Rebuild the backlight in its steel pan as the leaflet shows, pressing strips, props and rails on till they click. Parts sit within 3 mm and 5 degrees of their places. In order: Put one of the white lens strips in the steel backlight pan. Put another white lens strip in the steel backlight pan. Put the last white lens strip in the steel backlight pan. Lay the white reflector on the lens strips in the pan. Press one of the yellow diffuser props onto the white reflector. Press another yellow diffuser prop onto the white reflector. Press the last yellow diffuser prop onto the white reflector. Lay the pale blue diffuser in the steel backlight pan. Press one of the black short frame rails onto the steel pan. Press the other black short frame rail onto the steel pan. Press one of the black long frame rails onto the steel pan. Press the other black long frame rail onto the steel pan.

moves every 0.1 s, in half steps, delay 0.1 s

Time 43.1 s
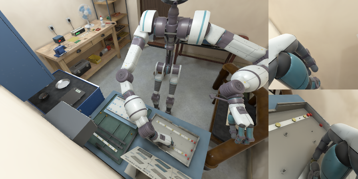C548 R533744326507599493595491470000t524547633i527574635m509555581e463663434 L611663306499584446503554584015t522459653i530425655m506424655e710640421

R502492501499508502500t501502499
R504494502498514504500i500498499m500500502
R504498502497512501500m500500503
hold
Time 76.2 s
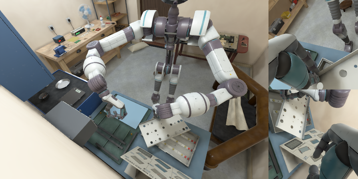C548 R453666343481582445598511484008t524538633i526579635m509554593e406621481 L528716370499600490527491404000t522450653i530435654m506435655e636654377

L550510485501542498500
L551508483501542498500
L551508483499542497500
L550510481499542497500
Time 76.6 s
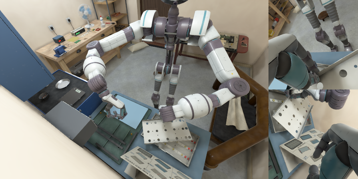C548 R453666343481582445598511484008t524538633i526579635m509554593e406621480 L537718367496600491498491400000t522450653i530435654m506435655e638652376

L549510482499542497500
L549512482501540498500
L548512482501540498500
L548514480499542497500e507482495
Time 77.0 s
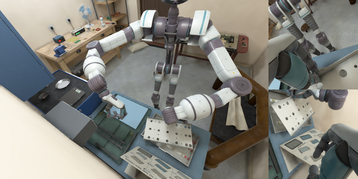C548 R453666343481582445598511484008t524538633i526579635m509554593e406621480 L547720363494600493471492405000t522450653i530435654m506435655e640650376

L548516482499542497500
L546518481499540497500e509472491
L537534485501532498500e503472490
L526544489500524500500e499484493
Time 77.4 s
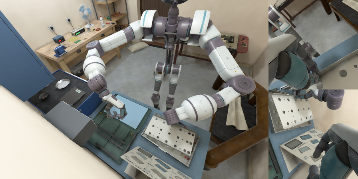C548 R453666343481582445598511484008t524538633i526579635m509554593e406621480 L556724359493600495446492416000t522450653i530435654m506435655e642645374

L513534493500512500500
L505516498
hold
L499498502498500499500
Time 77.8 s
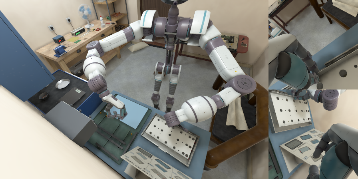C548 R453666342481581445598511484008t524538633i526579635m509554593e406621480 L557729358493600495442492419000t522450653i530435654m506435655e642645374

hold
L500510500
L501526498498502499500
L500540500
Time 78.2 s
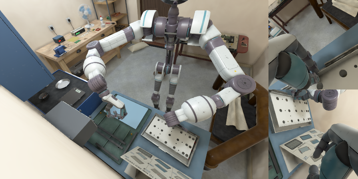C548 R453666343481582445598511484008t524538633i526579635m509554593e406621480 L557731358494600495442492419000t522450653i530435654m506435655e641646374

L500538500500502500500
L501530498
L500522500
L502516501498500499500
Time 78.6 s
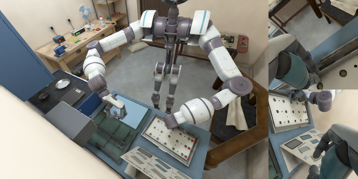C548 R453666343481582445598511484008t524538633i526579635m509554593e406621480 L557738358494600495441493420000t522450653i530435654m506435655e639650375

L500508500
hold
hold
hold
R513540505498498504500t500501500i500499499 Lt503482493i499511495m500507496
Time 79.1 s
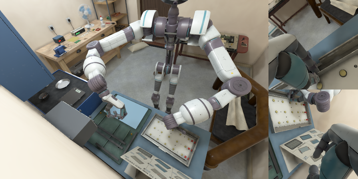C548 R453666343481582445598511484008t524538633i526579635m509554593e406621480 L557739358494600495441492420000t522450653i530435654m506435655e639650375

R528580507499494506500t500503500i500497499m500500498 L500500500t499500500i500501500m500501500
R536610509502490505500t500502500i500499500m499500500e510538494 Lt500501500i500499500m500499500
R530604506503488504500e512536490 L498498499
R527602505504486497500t500502499i500498499m500500498e514542489 L499486497t500500499i500499500m500499500
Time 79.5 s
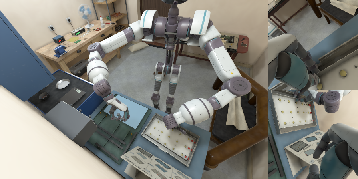C548 R458682344481581445598514488005t524540633i526577635m508554592e408628479 L557739358494600495441492420000t522453653i530434655m506434655e639650375

R526606506505484494500m501500496e520554488 L504472502i500499500m500499500
R521606506507484490500t500502499e522558487 L520448501499494502500t500503500i500496500m500495500
R520602505506484488500t500498501i500501501m500500503e526558484 L542432501495484504500t500501500i500498500m500498500
R520606505507482486500e531562482 L570428504492474507500t501503500i500495500m500494500
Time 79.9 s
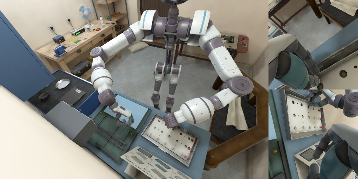C548 R463703345491584446600510499003t524542632i527575634m509554589e412639477 L559732358494600493443491418007t521458653i530431654m506430655e645646375

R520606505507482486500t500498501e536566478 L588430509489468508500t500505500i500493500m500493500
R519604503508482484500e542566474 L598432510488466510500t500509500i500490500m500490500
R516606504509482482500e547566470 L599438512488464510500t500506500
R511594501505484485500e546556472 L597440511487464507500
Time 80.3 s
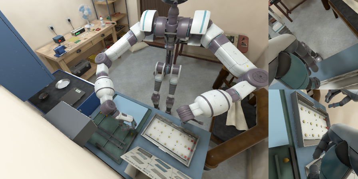C548 R468724346508587451599498512005t524540633i527577635m509554593e420652471 L576718360490598483462481409021t521463653i530422654m506421655e671637383

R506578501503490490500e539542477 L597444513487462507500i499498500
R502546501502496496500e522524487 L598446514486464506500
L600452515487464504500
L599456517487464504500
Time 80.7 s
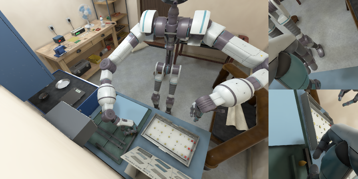C548 R469738346517587454598491519005t524540633i527577635m509554593e426658468 L596707362492595471487470406025t522464653i530419654m506419655e694626396

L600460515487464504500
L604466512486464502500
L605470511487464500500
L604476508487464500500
